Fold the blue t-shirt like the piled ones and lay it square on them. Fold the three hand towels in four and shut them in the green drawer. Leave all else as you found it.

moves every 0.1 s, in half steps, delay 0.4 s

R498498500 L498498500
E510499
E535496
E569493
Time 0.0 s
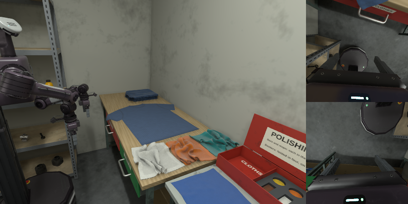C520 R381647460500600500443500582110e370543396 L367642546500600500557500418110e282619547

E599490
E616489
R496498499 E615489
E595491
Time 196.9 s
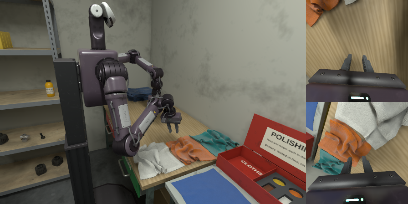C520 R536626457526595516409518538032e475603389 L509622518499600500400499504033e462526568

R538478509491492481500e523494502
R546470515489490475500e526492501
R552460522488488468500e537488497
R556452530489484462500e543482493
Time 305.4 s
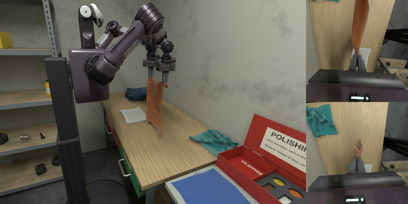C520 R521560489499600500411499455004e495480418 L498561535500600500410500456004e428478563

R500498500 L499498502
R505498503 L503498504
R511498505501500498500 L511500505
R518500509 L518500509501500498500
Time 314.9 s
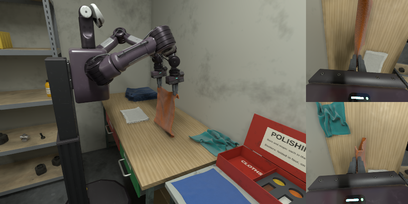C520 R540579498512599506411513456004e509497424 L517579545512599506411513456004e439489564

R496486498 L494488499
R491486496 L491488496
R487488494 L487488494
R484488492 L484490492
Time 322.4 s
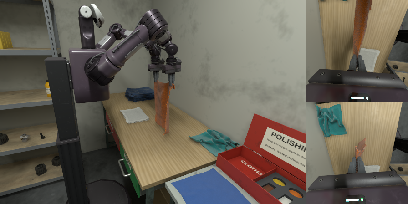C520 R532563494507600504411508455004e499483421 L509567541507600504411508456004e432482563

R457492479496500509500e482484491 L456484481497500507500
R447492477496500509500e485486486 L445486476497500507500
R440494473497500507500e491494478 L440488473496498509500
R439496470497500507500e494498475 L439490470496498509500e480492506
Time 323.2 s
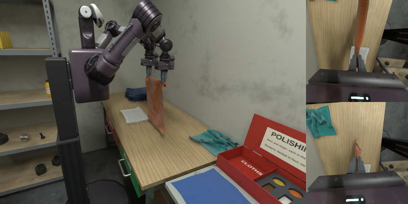C520 R517558486498600499410498456004e493478415 L493559533498600499411498455004e425478565

R452504479497500505500 L452502479497500505500
R455506478497500505500 L454504480497500505500
R459506480498500504500 L459506480497500505500
R463506484498500504500 L462506482497500505500
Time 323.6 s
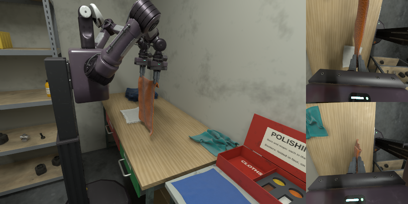C520 R505558480493600497411492456004e492478409 L482558527493600497411493455004e419475566

R467506486498500504500 L468506484
R473506487498500504500 L473508487498500504500
R478504490498500504500 L478506491
R483502494 L483504494
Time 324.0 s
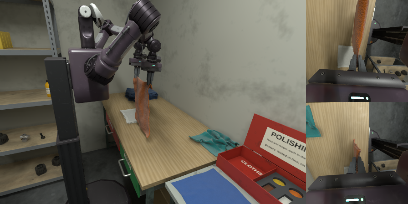C520 R496559476490599495411489456004e492480404 L472559523490599495411489455004e416477569

R488502497 L489502495497500501500
R493500497499500502500
R496500498
hold
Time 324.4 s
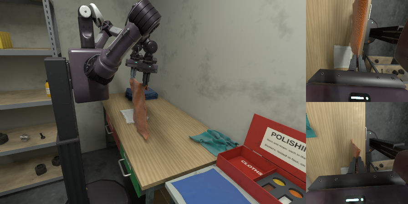C520 R490561473488599494411487456004e492481401 L467560520488599494411487455004e415478571

hold
hold
hold
hold
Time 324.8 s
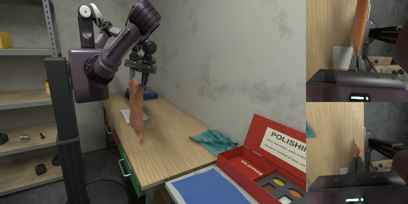C520 R489561472487599494411486456004e492481401 L466561519488599493411486456004e415479572

hold
hold
hold
hold
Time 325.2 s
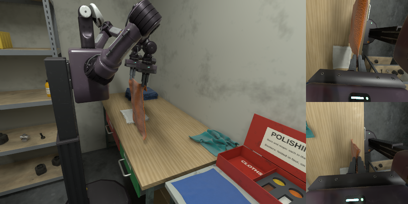C520 R489561472487599494411486456004e492482401 L466561519488599493411486456004e415479572

hold
hold
hold
hold
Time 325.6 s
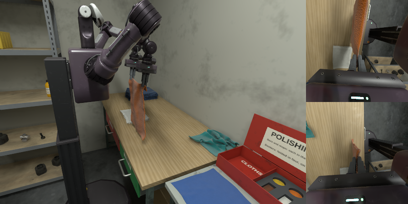C520 R489561472487599494411486456004e492482401 L466561519488599493411486456004e415479572

hold
hold
hold
R497500501 L497500501
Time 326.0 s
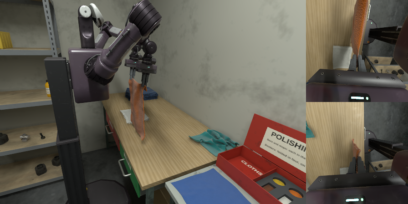C520 R489561472487599494411486456004e492481401 L466561519488599493411486456004e415479572

R501502503 L499502502
R505504503 L504506502e504496491
R507506503e498496508 L509508504502500501500e510496489
R511508505 L513510506
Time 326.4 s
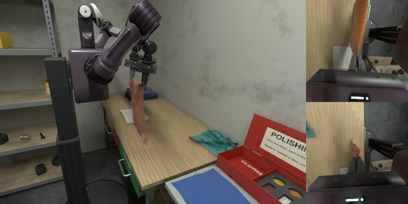C520 R489561472487599494411486456004e492482401 L466561519488599493411486456004e415479572

R514510507 L514512507
R516514508 L516514508
R517514510501500498500 L517514510
R519514511 L519514511
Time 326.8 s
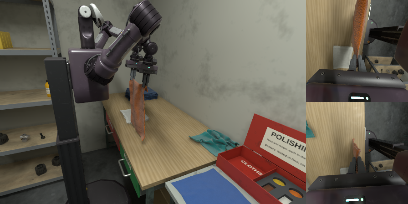C520 R490562473487599494411486456004e492481402 L467562520488599494411486456004e415478571

R520514510 L520514510
R523514511 L522514510500502500500
R524516514 L525516512
R526520515 L526520515
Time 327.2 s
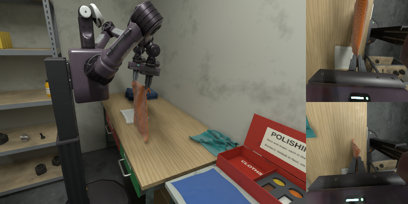C520 R494565475488599494411486456004e494482405 L471565522488599494411486456004e418479571

R527522513 L526522515
R527526513 L527526513e525508490
R529530514 L529528514e528508489
R531532515 L531532515e531514491
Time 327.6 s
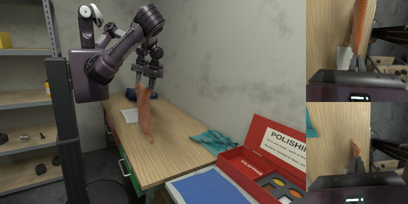C520 R500569478488599494411487456004e496483408 L477569525488599494411486456004e422481570

R531534515 L530536517
R531536515 L532536517
R532536517 L532536517
R532538517501500498500e514514536 L532538516501500498500
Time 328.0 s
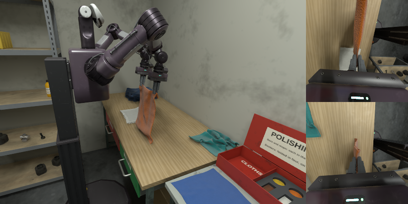C520 R507575481488599494411486456004e499485413 L483575528487599494411486456004e427482568

R534540517502500496500e513518533 L532540516502500496500
R534542517503500495500e523534527 L534542517503500495500
R534544517503500495500e527542526 L534544517503500495500
R534544517502500496500 L534544517
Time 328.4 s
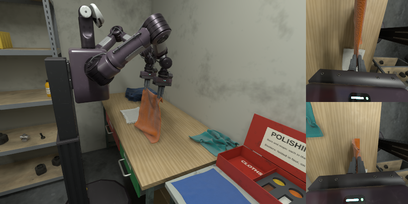C520 R514583485488599494411486456004e503489420 L491583532487599494411486456004e434487567

R534544517502500496500e520538527 L533546518502500496500e533544500
R532542517503500495500e520544523 L532544517503500495500e530546503
R530542517503500495500e517540519 L530542517503500495500
R528540516503500493500 L529538514503500493500e523536498
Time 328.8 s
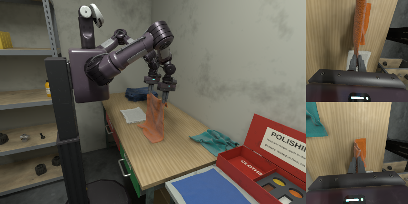C520 R522593489491599496411490456004e507494425 L499592536490599496411490456004e440492566

R527538513504500491500e513534520 L527536513504500491500e521542503
R525536512504500491500e514540513 L526536515504500491500
R525534512504500491500e512538512 L524536514504500491500
R525534512504500491500 L525536512504500491500e516536499
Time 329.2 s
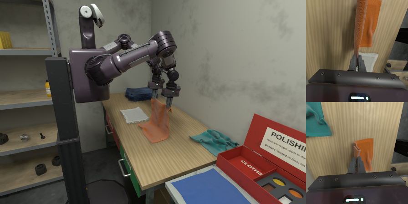C520 R530603493494600497411493456004e511503429 L507603540493600497411493456004e446500566

R523532511504500491500 L523532511503500490500e514540502
R522528510504500491500 L519528511503500493500e511534501
R515524510503500493500 L515522510503500493500
R508516506503500495500 L511516505503500495500
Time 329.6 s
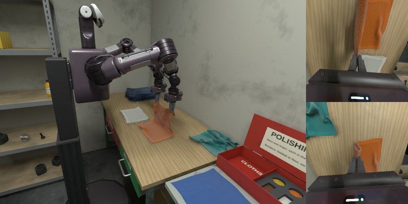C520 R537611496500600500410499456004e514510432 L513611543499600500410499456004e450507566

R504508502 L505510503502500496500
R502502501 L500504500502500496500
R500500500501500498500
hold
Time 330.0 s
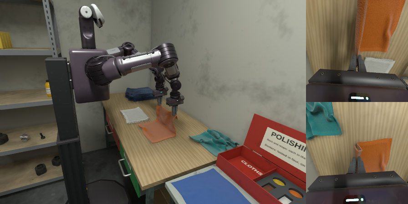C520 R542618499505600502411505456004e514514434 L518618546504600503410505456004e452513567

hold
hold
L498498499
hold
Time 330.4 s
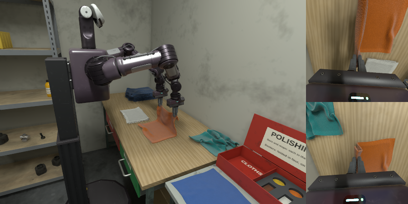C520 R543619499506600503411507456004e515515434 L519619546506600504410507456004e452514567

hold
hold
hold
hold
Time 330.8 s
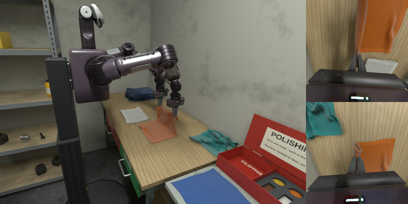C520 R543619499506600503411507456004e515515434 L519619546506600504411507456004e452514566

hold
R496498498502500496500 L496500500501500498500
R495500497 L495502497502500496500
R491504496503500493500 L491504496503500493500
R487508494504500491500 L489506495505500489500
R486510493505500489500 L484508492504500487500
R481512493507500486500 L480512490504498487500
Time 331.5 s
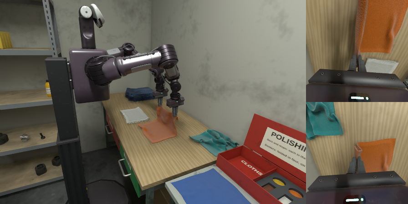C520 R543619499507600504411508456004e515515434 L519620546506600504411507456004e452514567

R478516491508500484500 L478516490505498485500
R477518489507500486500 L477520489508500484500
R476522486507500486500e507528477 L472522489508500484500e490526522
R471526486508500484500e507534477 L469526485508500484500
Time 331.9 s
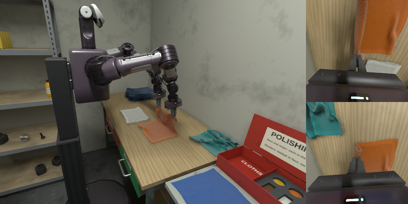C520 R540622498514599507412516456004e515515430 L517622545514599507411516456004e450514569

R467530486509500482500e506536478 L468530484508500484500
R466532483509500482500e506544478 L466530483509500482500
R466532483508500484500 L463532484509500482500e501534507
R466532483508500484500 L462532482508500484500e497546512
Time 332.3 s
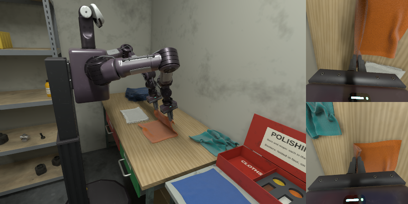C520 R535626495525596512414528457004e516518425 L511626542525596512414528457004e447517573

R467530486508500484500e501536489 L463530484507500486500e499542506
R467528486507500486500e500546482 L467528486506500487500e503534499
R469528485505500489500e500542487 L468528484506500487500e502540501
R469530485505500489500e497540488 L468530484505500489500e499550502
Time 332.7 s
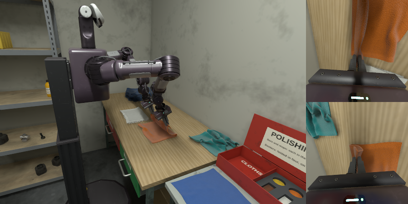C520 R528633492537591518418541460004e517526420 L504634538537591518418541459004e447522575

R471528486505500489500e496544485 L469530487505500489500e500542500
R470526488505500489500e496538489 L470526488505500489500e503536495
R474524490505500489500e495532491 L475524488505500489500e499540497
R478524490504500491500e493532488 L477524489504500491500e492544503
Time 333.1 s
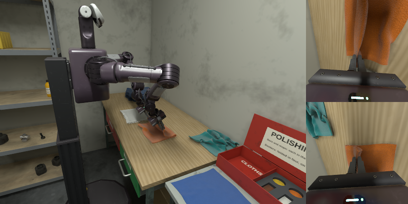C520 R522640489545587522422550462004e517534417 L497640535545587522423550461004e447531576

R482522491503500493500e494526488 L479522492503500493500e496534500
R485518495e495520496 L483518494e500520496
R487514496502498496500e496514498 L487514494502500496500
R491510496502500496500e498510499 L491510496502500496500
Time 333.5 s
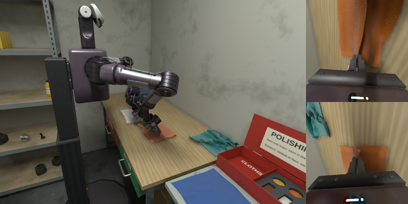C520 R516646486551582525426557464004e516542414 L492646532551582525427557463004e447540576

R493508497e499506502 L493508497
R496504498501500498500e501500503 L495504497501500498500
hold
R497498501
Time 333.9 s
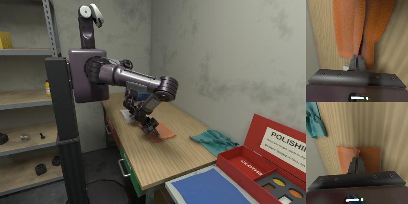C520 R513650485554580526428560464004e515547412 L489650531553580526428560464004e446546575

hold
R497498501
hold
hold
hold
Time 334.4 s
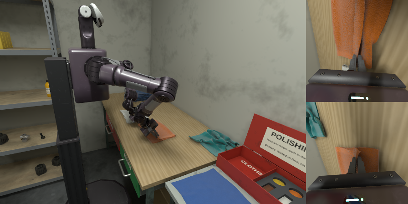C520 R513651484554580527429560465004e515548412 L488651530554580527429560464004e447547574

R499500502
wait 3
R498496499501500498509
R498496499500500500510 L498498499500500500510
R498496499500500500509 L497496501500500500509
R498496499500500500517 L497496501501500498517
R497494501 L498496499
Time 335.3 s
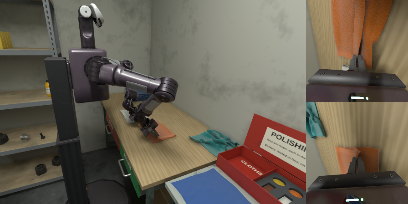C520 R513652485554580527429560465004e515548412 L488651530554580527429560464004e447547574

R497494501 L498496499
R496496498 L498496499
R496496498 L496494498
R495494497499500502500 L493492497499500502500
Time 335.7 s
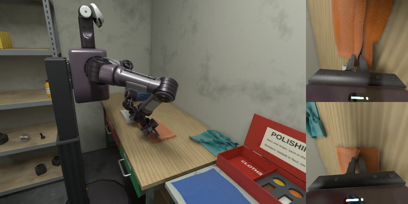C520 R513651484554580527428560465013e515548412 L488651530554580527429560464014e447547575

R491490496498500504500 L490490497497500505500
R485484495497500507500 L487486496497500507500
R483480494496500509500 L484480492497500507500
R484476492496500509500 L482476491497500507500
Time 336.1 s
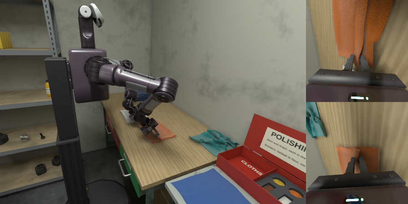C520 R513650484554580527428560465013e515548411 L488650530554580527429560464021e447547575

R483476494497500507500 L484474492496500509500
R487478496496500509500 L487478494495500511500
R490482497494500513500 L491482496494500513500
R498486499491500518500 L498486499491500518500
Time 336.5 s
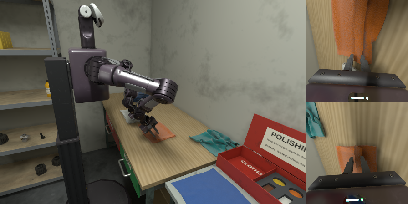C520 R511647483550583525426556463021e514549408 L486647529550583525426556463021e445546576

R503490504489500523497 L504488500489500523497
R508490506486500524500 L511490501488500525500
R511490510486500524500 L514492502488500525500
R513492511488500525500e509484527 L515494505488500525500e500486500
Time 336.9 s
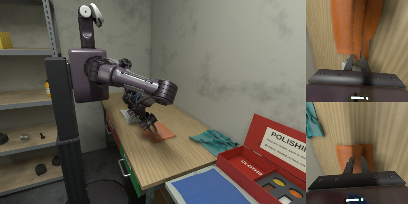C520 R508643482543587522422549461021e513549406 L483643528543587521422548461021e444544578

R513496511488500525497 L516496503488500525500e505490498
R514498509490500522500 L517498502490500522500e510492494
R514502509490500520500 L514502502491500518497e508502493
R515506510491500518500 L513506504491500518500e510508489
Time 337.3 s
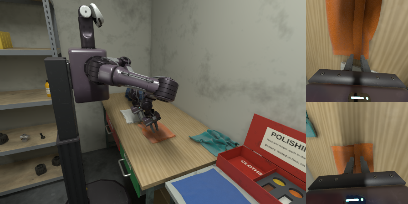C520 R510641483527595513415530458018e515546409 L485641528527596513414530458021e442541581

R514510511491500518500 L515510505491500518500e514508485
R514512511492500516500 L517512506492500516500e519508480
R515512510493500514500 L515514505493500514500e519508478
R510512507495500511500 L510512503495500511500
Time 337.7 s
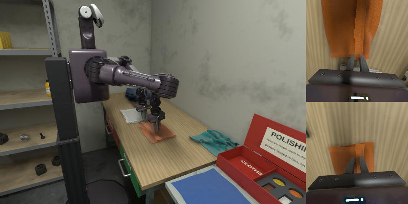C520 R513641486510599505411511456015e516545414 L489641529510599505411511456015e443539579

R505508504497500505500 L506506501497500507500
R500502500499500502500
L497500501
R498498499500500500500
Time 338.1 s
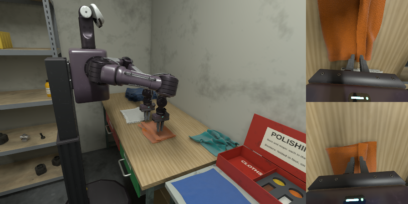C520 R517643488497600498410497456015e516546421 L493644530497600498410497456015e447541576

hold
L500498500
hold
R498502499 L500500500
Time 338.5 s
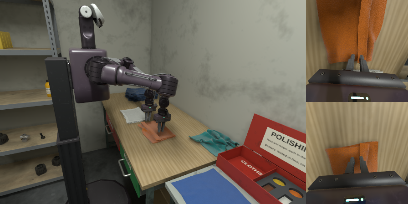C520 R518645489494600497411493456015e516546423 L494645530494600497411493456015e448541575

R500506500 L502506501
R501512503499500502500 L505512503499500502500
R503516504 L507516503
R504520502499500502500 L509518504499500502500
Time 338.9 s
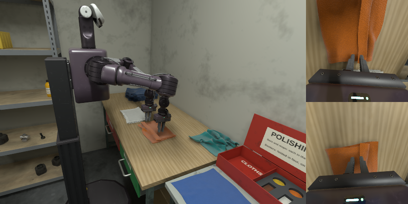C520 R518645489494600497411493456015e516546423 L494645530494600497411493456015e448541574

R502518501498500504500 L507518503499500502500
R500518500 L504516500499500502500
R498516499499500502500 L500516500499500502500
R498516499 L497516501
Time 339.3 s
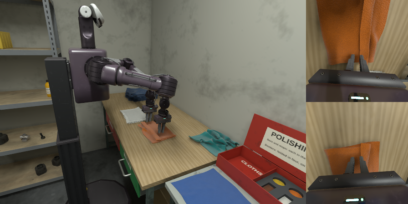C520 R519647489493600497411492456015e516548425 L496647531493600496411492456015e449543573

R500514500499500502500 L497516501499500502500
R498514499 L498514499
R497510501 L498510499499500502500
R496506500499500502497 L497506501499500502497
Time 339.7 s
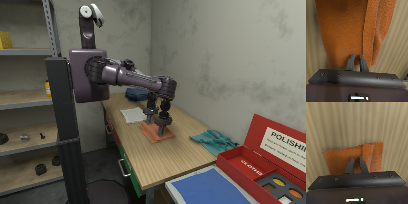C520 R519652489490599496411490456015e515550427 L497652532491600496411490456015e450546571

R496502498499500502496 L497502501500500500496
R496500498500500500510 L496502498501498498510
R495500497502500496505 L495500497501498498505
R491500496502500496516 L490500497502500496515
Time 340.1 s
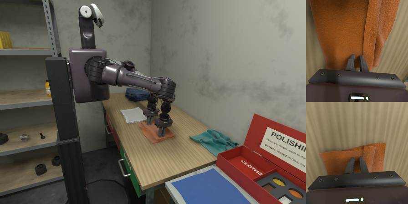C520 R520655489490599495411489456015e515551428 L498655532490599495411489456015e451547569

R489500495502500496500 L488500497
R489500495500500496517 L489500495502500496521
R489502495502500496500 L491500496502500496500
R491500496502500496516 L490500497502500496518
